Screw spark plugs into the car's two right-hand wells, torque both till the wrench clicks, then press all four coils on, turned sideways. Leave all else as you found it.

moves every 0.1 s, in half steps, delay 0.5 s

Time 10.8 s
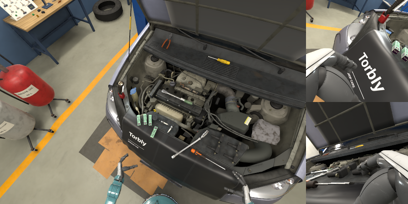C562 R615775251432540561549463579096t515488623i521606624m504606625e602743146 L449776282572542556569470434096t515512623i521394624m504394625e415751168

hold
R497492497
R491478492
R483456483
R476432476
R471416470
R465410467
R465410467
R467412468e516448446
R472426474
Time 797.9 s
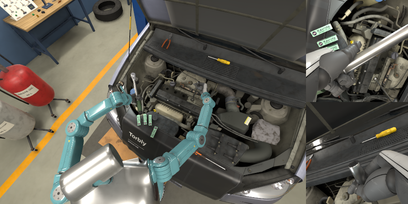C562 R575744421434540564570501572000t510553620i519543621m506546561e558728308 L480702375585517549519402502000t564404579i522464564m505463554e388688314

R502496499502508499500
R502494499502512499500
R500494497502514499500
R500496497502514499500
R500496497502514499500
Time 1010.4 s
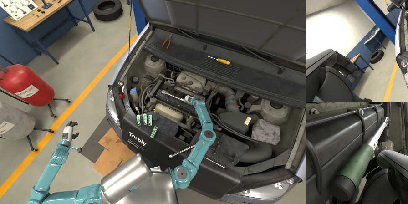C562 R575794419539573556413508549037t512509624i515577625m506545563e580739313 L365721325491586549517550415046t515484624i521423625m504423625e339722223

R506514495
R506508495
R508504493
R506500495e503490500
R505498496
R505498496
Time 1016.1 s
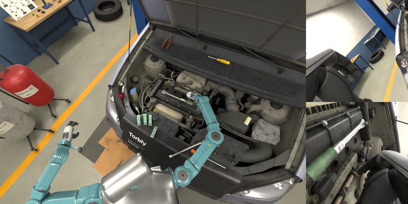C562 R576772413536579550417502555058t515497624i515597625m506543574e588728307 L365721325490587549517550415046t515484624i521423625m504423625e339722223

R560470384489530542500
R560470384489530542500e523512390
R559470382490530540500e513520393
R559472382489530542500e503522394
R559476382489530542500e496518405
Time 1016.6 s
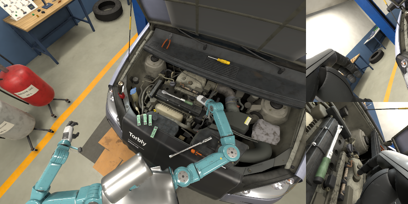C562 R587758388518591537435483574058t515497624i515597625m506543574e603725283 L365721325491587549517550415046t515484624i521423625m504423625e339722223

R562482382490530540500
R562492382490528540500
R562506379490528540500
R560516381489528539500
R560522381489528539500
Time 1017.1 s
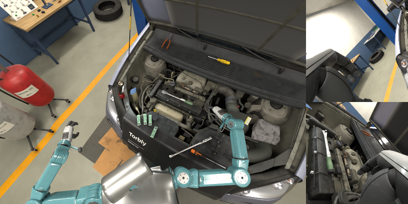C562 R602750357492596527468472590058t515497624i515597625m506543574e608728254 L365721325491586549517550415046t515484624i521423625m504423625e339722223

R560524381490528538500
R560526381490528538500
R560526381490528538500
R557526383490528538500
R549528398491524532500
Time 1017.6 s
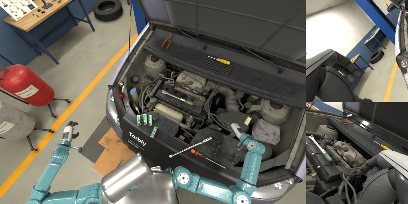C562 R616749325465590525503474597058t515497624i515597625m506543574e603733230 L365721325491587549517550415046t515484624i521423625m504423625e339723224

R539530420493518525500
R524526452495510515500
R511518477498506507500
R505510493498502501500
hold
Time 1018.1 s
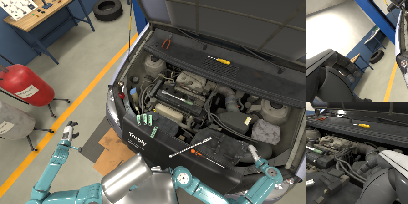C562 R631755294443576531535489593058t515497624i515597625m506543574e596736216 L365721325491587549517550415046t515484624i521423625m504423625e339723224

hold
hold
R497508503
R497518505498496501500
R497534508497494503500
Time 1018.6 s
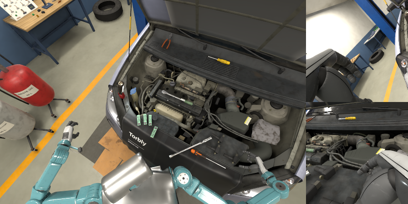C562 R637760282436569534545497589058t515497624i515597625m506543574e594737214 L365721325491587549517550415046t515484624i521423625m504423625e339723224

R496544511497494503500
R494548511498494501500
R494544508
R494536505498498501500
R494528502
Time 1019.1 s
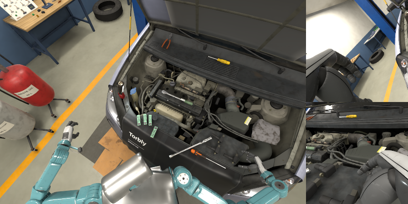C562 R637763283435569532543498590058t515497624i515597625m506543574e595738215 L365721325490587549517550415046t515484624i521423625m504423625e339723224

R497520503500500500500
R498514501
hold
hold
hold
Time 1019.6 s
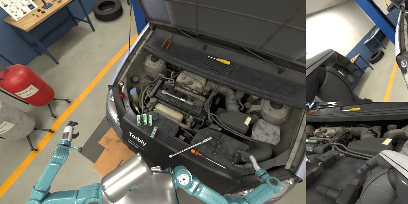C562 R635774285433568529540500592058t515497624i515597625m506543574e595743218 L365721325490587549517550415046t515484624i521423625m504423625e339723224

Rt500505500i500495500
hold
Ri500495500
Rt500504500i500495500
Rt500504500i500495500
Rt500504500i500495500
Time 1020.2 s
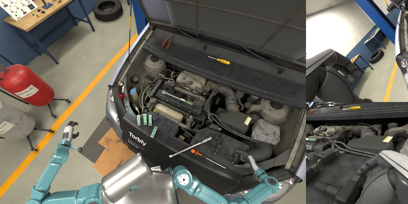C562 R635777285433568529540500592058t515497624i515597625m506543574e595744218 L365721325490587549517550415046t515484624i521423625m504423625e339723224

Rt500504500i500495500
Rt500504500i500495500
Rt500504500i500495500
Rt500499500i500499500
Rt501511500i501489499m500500499
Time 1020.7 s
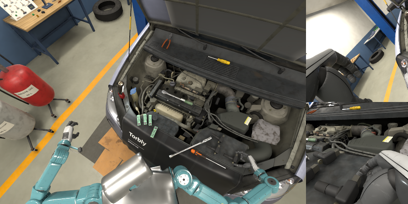C562 R635777285433568529540500592046t515504625i515587625m506543574e595744218 L365721325490587549517550415046t515484624i521423625m504423625e339723224

Rt501524498i502477497m500500497
Rt502534494i503468493
Rm500500497
Rt502535493i503468492m500500497
Rm500500497
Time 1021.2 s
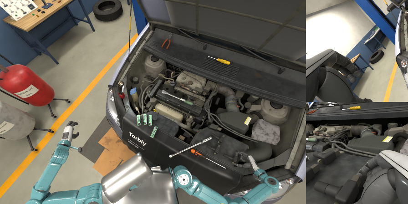C562 R635777285433568529540500592041t515507625i515583625m506543574e595744218 L365721325490587549517550415046t515484624i521423625m504423625e339723224

Rm500500497
hold
Rm500500497
R500496500
R498488501m500500497
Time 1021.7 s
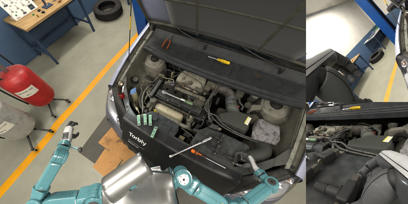C562 R635777285433568529540500592036t515511625i515579625m506543569e595744218 L365721325490587549517550415046t515484624i521423625m504423625e339723224

R498472501
R497450503
R494430502t504534493m500501499
R491418505
R491424505
R493442504
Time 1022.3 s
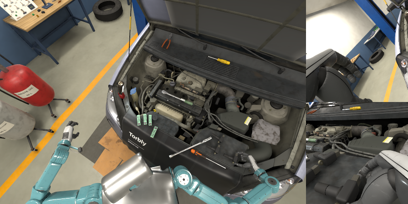C562 R634775285433569529540500592036t514511625i515579625m506544564e595744218 L365721325490587549517550415046t515484624i521423625m504423625e339723224

R496466501
R498484501
hold
R500500500
hold
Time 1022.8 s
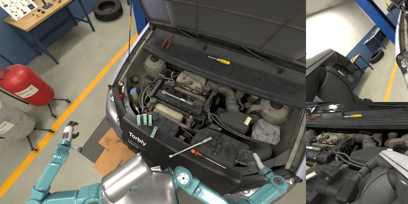C562 R633757286433569529540500592036t514511625i515579625m506544563e595736216 L365721325490587549517550415046t515484624i521423625m504423625e339723224

hold
B501501500
B506506500
B514517500
B524529499
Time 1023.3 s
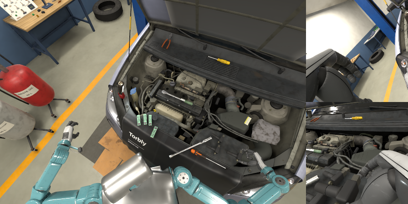C562 R632754286433569529540500592036t514511625i515579625m506544563e596735216 L365721325490587549517550415046t515484624i521423625m504423625e339723224

B532538499
B536542499
B535541499
B531537499
B525530500
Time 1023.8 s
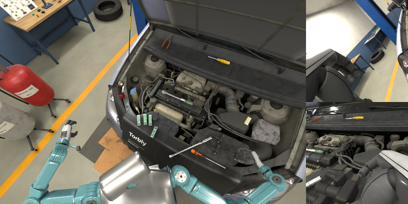C562 R628755289433568529540500592036t514511625i515579625m506544563e592735218 L361721328490586549517550415046t515484624i521423625m504423625e335722226

B516519500
hold
hold
hold
hold
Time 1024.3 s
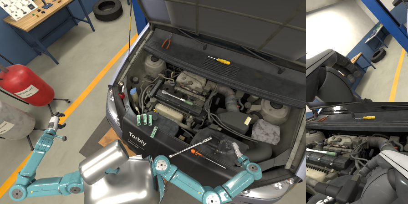C562 R602754303433569529540500592036t514511625i515579625m506544563e568735231 L336722342491587549517550415046t515484624i521423625m504423625e311723240

hold
hold
hold
hold
R498498504
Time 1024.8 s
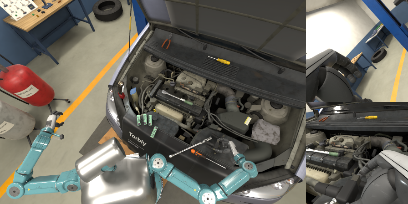C562 R600754304433568529540500591036t514511625i515579625m506544563e562735234 L333721344491586549516550415046t515484624i521423625m504423625e306722243

R493496517502494493500
R485492537505488485500
R473488566509480474500
R463484591511472464500
R456480608511468458500
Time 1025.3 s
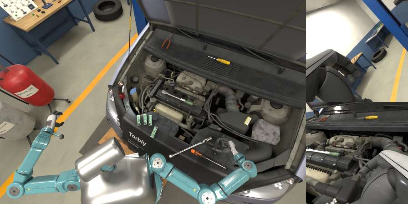C562 R599754304433569529540500592036t514511625i515579625m506544563e562735234 L332721344491587549517550415046t515484624i521423625m504423625e306723243

R453480616513466454500
R451480617514464453500
R451480617514464453500
R451480614513466454500
R450482613513466454500
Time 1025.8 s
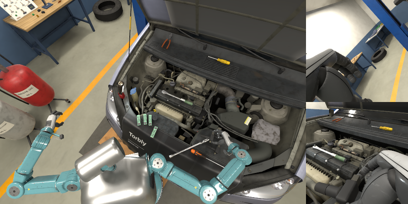C562 R593752320445580524523487597036t515511625i515579625m506544563e564735238 L332721344491587549517550415046t515484624i521423625m504423625e306723243

R450482613514466453500
R451482614514464453500
R451486614513466454500
R453492613513466457500
R457502612514468458500
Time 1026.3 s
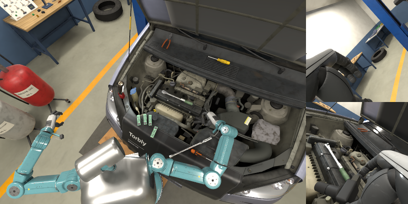C562 R582748351476595521482474595036t515510625i515579625m506544563e572732255 L332721344491587549517550415046t515484624i521423625m504423625e306722243

R460514612513470460500
R464526611512474463500
R467534611511474464500
R468538613509474465500
R469538610509476465500e455496598
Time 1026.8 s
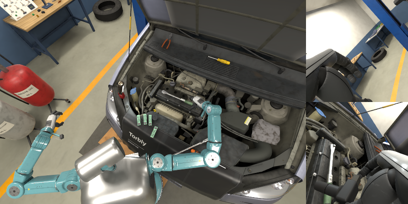C562 R570745381508595530443480580036t516511625i515579625m506544563e574726280 L332721344491587549517550415046t515484624i521423625m504423625e306722243

R472540599511478470500e453498583
R478540581509482474500
R487546552505488482500t501534492m500501500
R494550529503494492500
R501550513
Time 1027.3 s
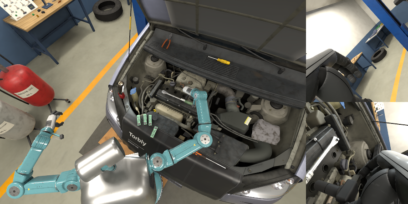C562 R561753412529585544421495561036t516511625i515579625m506544563e568724306 L332721344491587549517550415046t515484624i521423625m504423625e306722243

R501552504
R500550503
R500546503
R501534502t500533493i504467492
R500522500
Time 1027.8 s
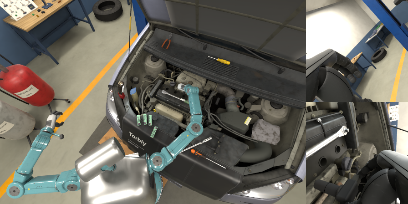C562 R557765428536577552414506550036t516511625i515579625m506545563e558726322 L332721344491587549516550415046t515484624i521423625m504423625e306723243

R500510500
R500502500499500498500
hold
hold
hold
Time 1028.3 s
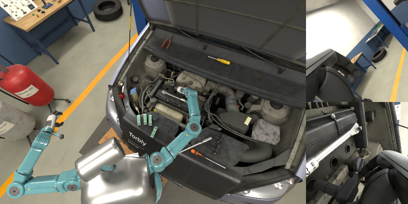C562 R557776429536577552414506551036t516511625i515579625m506545563e556731323 L332721344491587549516550415046t515484624i521423625m504423625e306723243

R499502498502500499500
R499504498504500499500
R502508499507500496500
R500508500507500496500
R500508500506500495500
R500506500505500496500
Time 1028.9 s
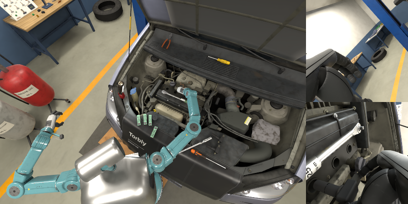C562 R557777429537577552414507551036t516511625i515579625m506545563e556731324 L332721344491587549517550415046t515484624i521423625m504423625e306723243

hold
hold
hold
hold
R500500500503500500500
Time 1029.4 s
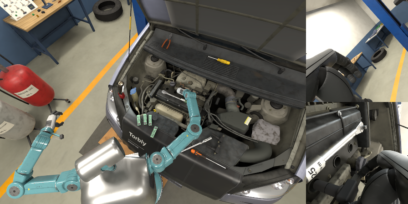C562 R557779429539573556414507551036t516511625i515579625m506545563e558732322 L332721344491587549517550415046t515484624i521423625m504423625e306723243

R498502501504500499500
R498506501
R500508500
R500510500
R500510500
R500512500
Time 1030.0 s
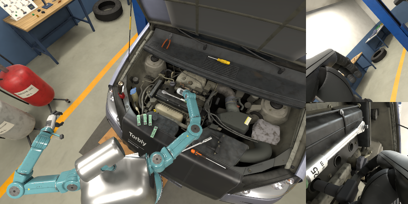C562 R557779429540572557414506551036t516511625i515579625m506545563e558732321 L332721344491587549516550415046t515484624i521423625m504423625e306723243

R500510500
R500510500
R499510498
R499512498
R499512498
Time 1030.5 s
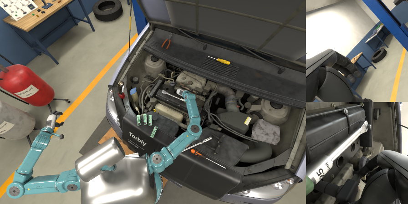C562 R557782429540571558414506551036t516511625i515579625m506545563e558733321 L332721344491587549516550415046t515484624i521423625m504423625e306723243

R500510500
R500510500
R500510500
R500510500
R500508500
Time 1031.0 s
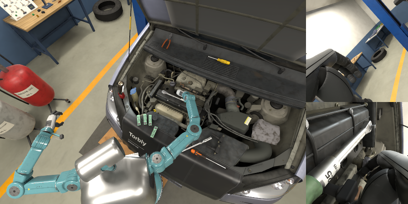C562 R557785429540571558414506551036t516511625i515579625m506545563e558735321 L332721344491587549516550415046t515484624i521423625m504423625e306723243

R499506498
Re500494503
hold
hold
hold
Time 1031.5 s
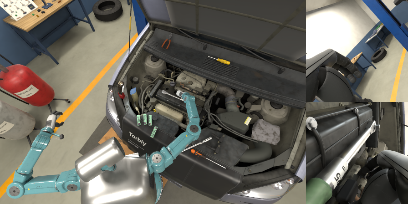C562 R557788429540571558414506551036t516511625i515579625m506545563e557736322 L332721344491587549516550415046t515484624i521423625m504423625e306723243

hold
R500502500
R500504500
R500508500499500498500
R500510500
R500514500
R500516500
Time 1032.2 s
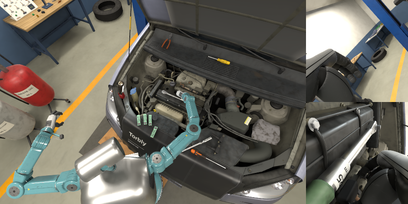C562 R557789429540571558414506551036t515511625i515579625m506545563e557736322 L332721344491587549517550415046t515484624i521423625m504423625e306722243

R502516499497500500500
R503518500
R503520500
R503522497
R503524497496500498500t508533493
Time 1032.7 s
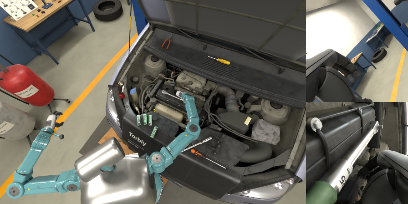C562 R557790429540571558414507551036t513511624i515579625m506545563e556736322 L332721344491587549517550415046t515484624i521423625m504423625e306722243

R503526497
R504526499
R506526498t510533493i504468492
R505526496
Rt508533494
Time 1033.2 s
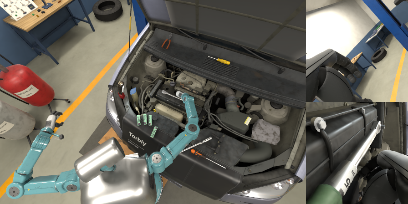C562 R556792430540571558414507551036t509511624i515580625m506545563e556737323 L332721344491587549517550415046t515484624i521423625m504423625e306722243

R501502502500500500500
R503502503
hold
hold
hold
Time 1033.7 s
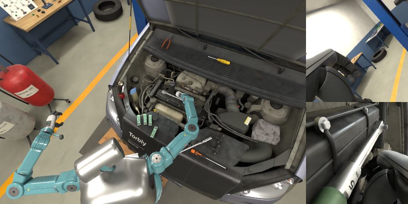C562 R556793430541571558415507551036t509511624i514579625m506545563e555738324 L332721344491586549517550415046t515484624i521423625m504423625e306722243

hold
hold
R500506497498500501500
R502506496500500503500
R503506495502500506500t505534493
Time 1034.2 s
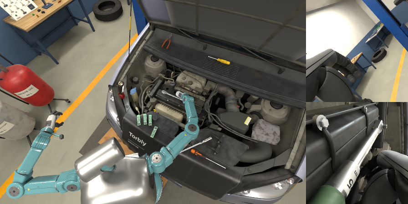C562 R556793430541570558415507551036t511511624i516579625m506545563e555738323 L332721344491587549517550415046t515484624i521423625m504423625e306722243

R503506492502500506500
R503508492502500506500
R505510493501500504500
R503512495500500503500
R502516496
R503518497
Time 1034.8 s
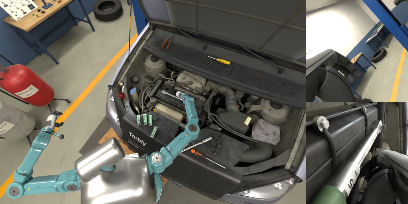C562 R556793430540571559415505552036t510511624i516579625m506545563e556738323 L332721344491587549517550415046t515484624i521423625m504423625e306722243

R503518497
R501500502500500500500t510533494
hold
hold
hold
